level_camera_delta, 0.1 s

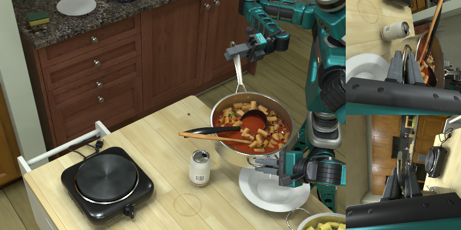R 213 934 1335, -90 -2 -43, -15 95 26, 13. L 278 1040 928, -72 45 53, -1 -77 64, 11. Camera 1241, 1 67 74, 100 -2 0

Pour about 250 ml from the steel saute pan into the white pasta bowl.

R502495499497499501487 L501494504500501500489
